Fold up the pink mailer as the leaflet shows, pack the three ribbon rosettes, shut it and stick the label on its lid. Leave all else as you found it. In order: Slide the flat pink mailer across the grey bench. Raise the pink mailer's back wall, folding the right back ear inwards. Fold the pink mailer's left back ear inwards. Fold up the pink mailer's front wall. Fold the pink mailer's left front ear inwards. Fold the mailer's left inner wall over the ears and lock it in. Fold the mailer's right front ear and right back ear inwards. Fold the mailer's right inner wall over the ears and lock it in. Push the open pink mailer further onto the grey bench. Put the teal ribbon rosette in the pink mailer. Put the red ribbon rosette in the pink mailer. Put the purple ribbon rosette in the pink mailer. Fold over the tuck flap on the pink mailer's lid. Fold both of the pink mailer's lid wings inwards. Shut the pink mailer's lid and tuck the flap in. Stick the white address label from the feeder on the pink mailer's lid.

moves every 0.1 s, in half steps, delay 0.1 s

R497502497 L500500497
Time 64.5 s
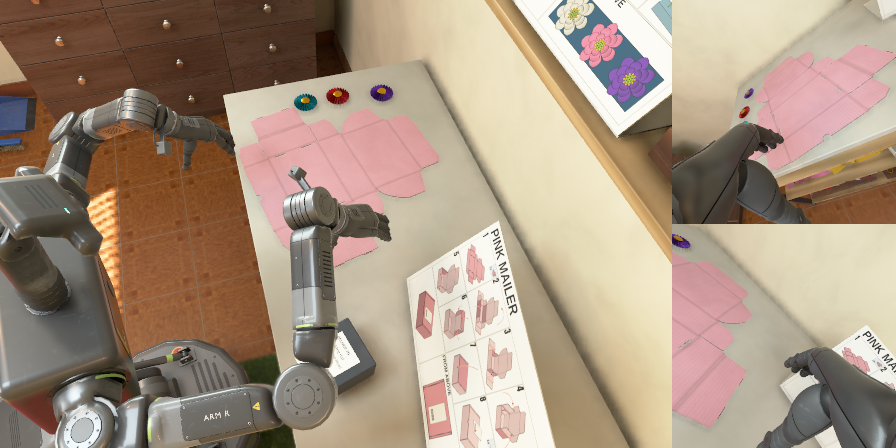C558 R513722380500600500590500543096t515488623i521606624m504606625r487607622l472604602e491695290 L424733443500600500410500456096t515512623i521394624m504394625r487393622l472396602e340727453

B500503500
B498509499
R499500498 B496518497
B495528495
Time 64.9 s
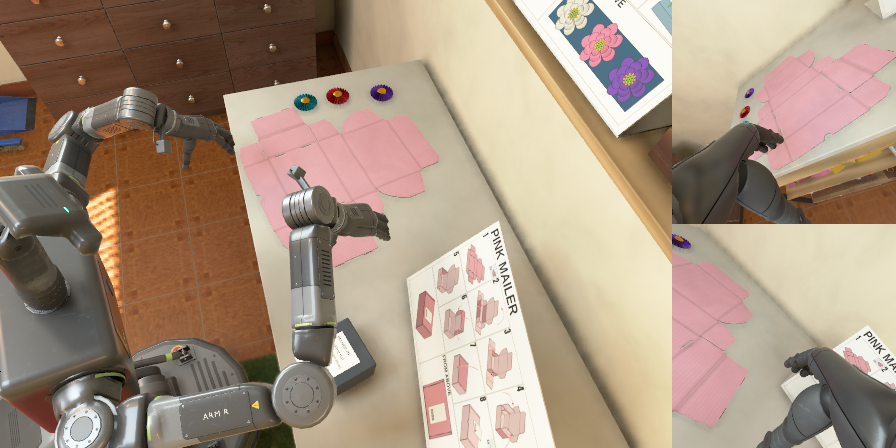C558 R512723381500600500590500543096t515488623i521606624m504606625r487607622l472604602e490695291 L423733444500600500410500456096t515512623i521394624m504394625r488393622l472396602e340728454

B494538494
B492546493
B491552493
B491556492
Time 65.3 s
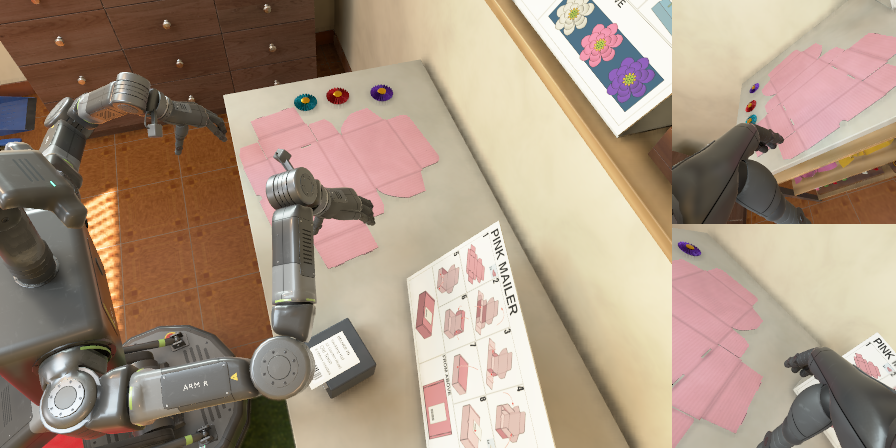C558 R502723394500600500591501541096t515488623i521606624m504606625r487607622l472604602e477695305 L415733459499600500409499458096t515512623i521394624m504394625r487393622l472396602e330728471

B491560491
B490563490
B488565490
B488564490
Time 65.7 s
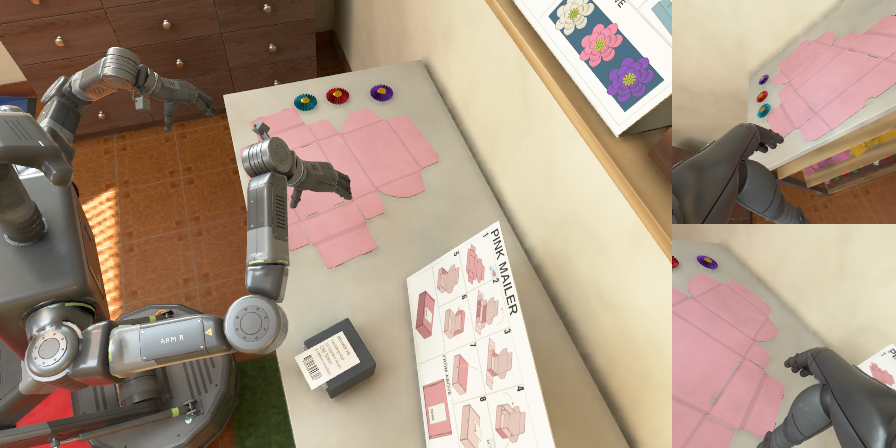C558 R491723410500600500592500539096t515488623i521606624m504606625r487607622l472604602e466694320 L406733476500600500408500460096t515512623i521394624m504394625r487393622l472396602e322729487

B488562491
R511506488 B489558492
B491553492
B493546492
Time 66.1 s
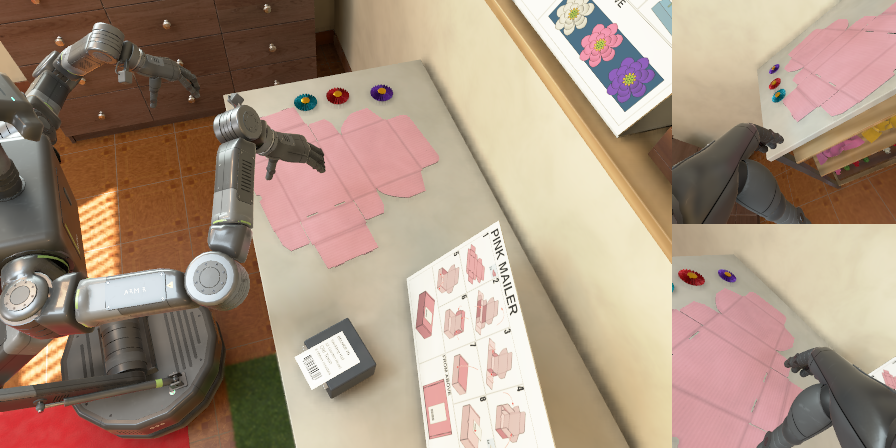C558 R476723430500600500593500536096t515488623i521606624m504606625r487607622l472604602e448695341 L392733499500600500407500463096t515512623i521394624m504394625r487393622l472396602e310727515

B493538494
B494531495
B496522497
B497513498
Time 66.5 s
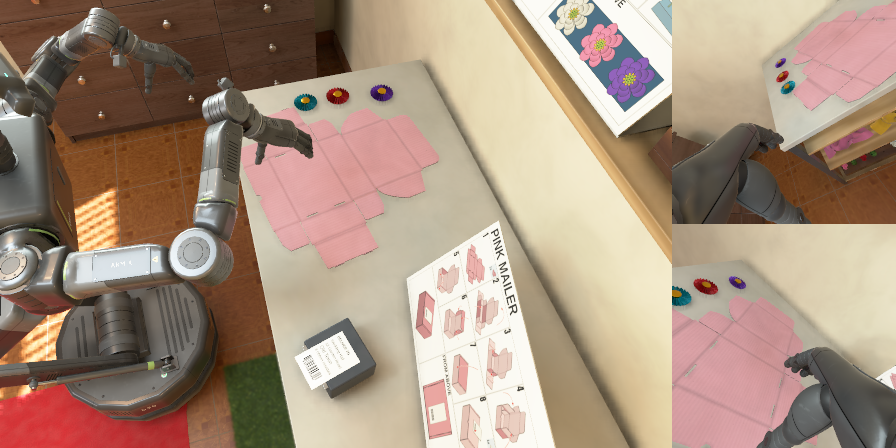C558 R470722439500600500594500535096t515488623i521606624m504606625r487607622l472604602e441695350 L387733509500600500407500464096t515512623i521394624m504394625r487393622l472396602e306727525

hold
hold
L504496492
hold
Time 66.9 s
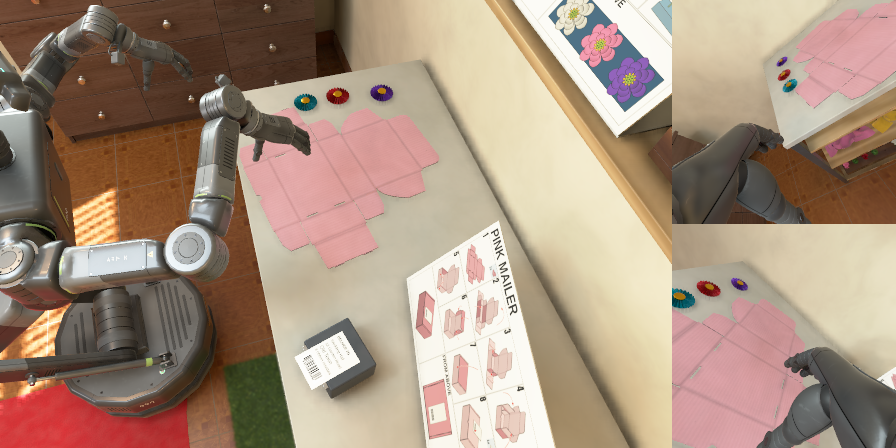C558 R470723439500600500594500535096t515488623i521606624m504606625r487607622l472604602e439695352 L387733510500600500407500465096t515512623i521394624m504394625r487393622l472396602e305727528

hold
hold
hold
hold
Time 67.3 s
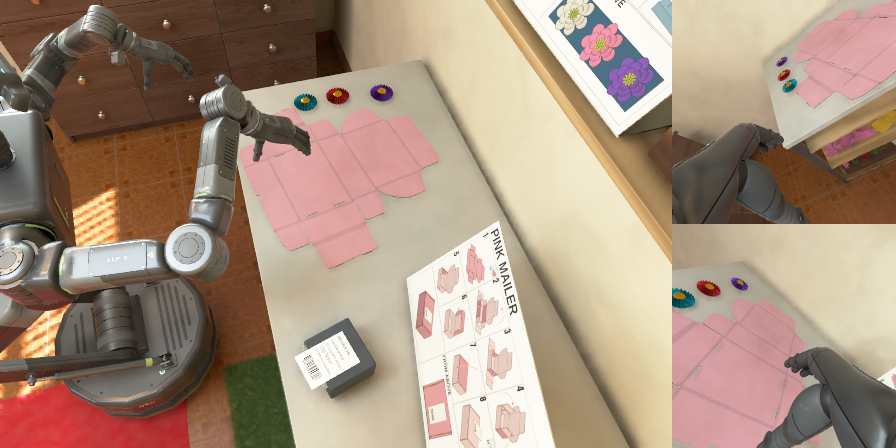C558 R469723440500600500594500535096t515488623i521606624m504606625r487607622l472604602e439695352 L386733510500600500406500465096t515512623i521394624m504394625r487393622l472396602e304727528

hold
R497500497 L502498496
R496502501505500503500
R494506508509500508500
R490510513515500511500e500504518
R487510519521502516500e500504516
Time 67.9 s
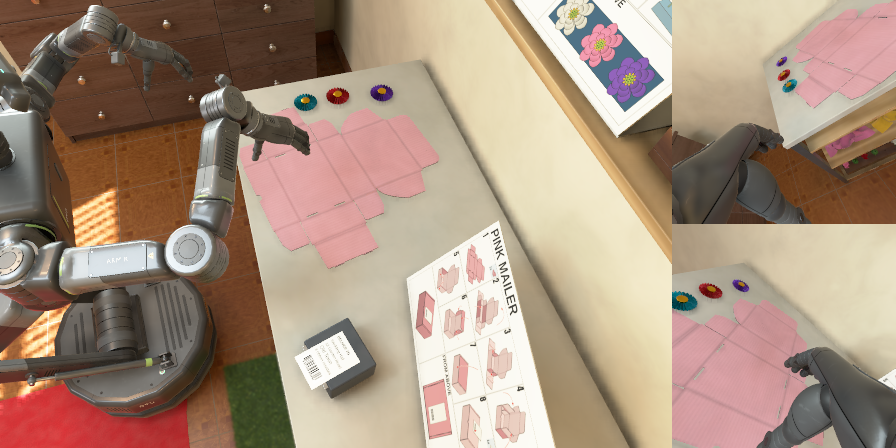C558 R469723441498600503594501535096t515488623i521606624m504606625r487607622l472604602e439696352 L386733510500600500406500465096t515512623i521394624m504394625r487393622l472396602e304727528

R482508522527502520500e500506510
R480506527532504526500e501512507
R477504532537506532500e501514507
R475498536543508537500e501516504
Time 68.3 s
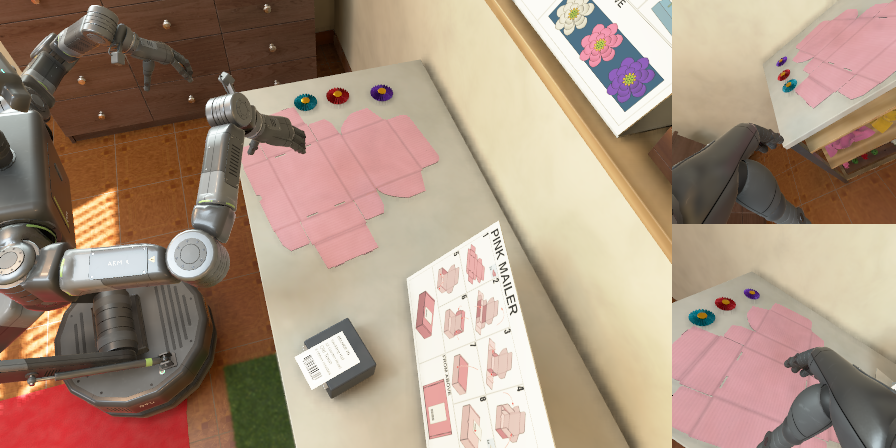C558 R465725448482596522593510534096t515488623i521606624m504606625r487607622l472604602e440699349 L386733510500600500406500465096t515512623i521394624m504394625r487393622l472396602e304727528

R474492537547510542500e501518502
R476482537551512546500e500522497
R479472538554516554500e500524497
R487456534558520561500e499524496
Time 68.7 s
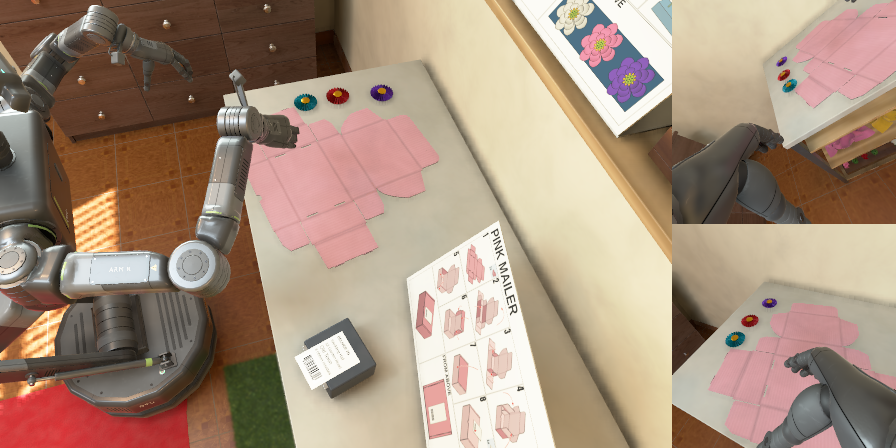C558 R460723456462578549591524533096t515488623i521606624m504606625r487607622l472604602e440702346 L386733510500600500406500465096t515512623i521394624m504394625r487393622l472396602e304727528

R496444527562524569500e499526493
R510432518565528573500e500528490
R529426504566532578500e498530488
R549418491569534583500e498530488
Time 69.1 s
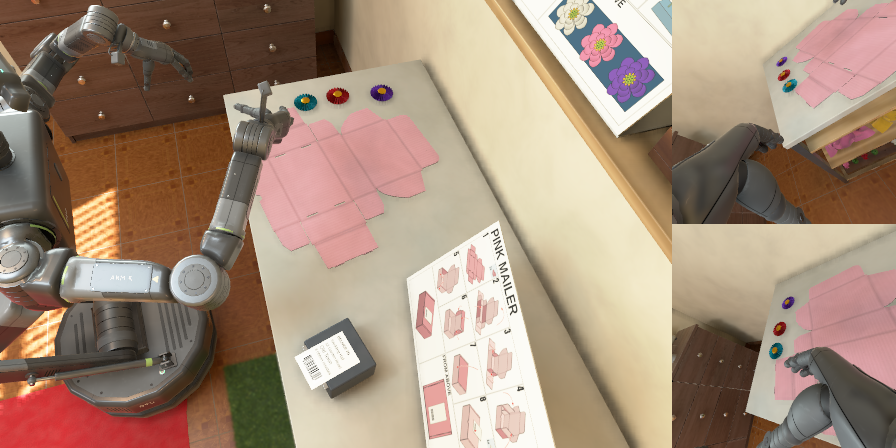C558 R459708464448520583577552536096t515488623i521606624m504606625r487607622l472604602e440709340 L386733510500600500406500465096t515512623i521394624m504394625r487393622l472396602e304727528

R569412474572536591500e497528487
R581422460571534599500e497526490
R581430451568530605500e496520493
R570446456561520605500e498512501
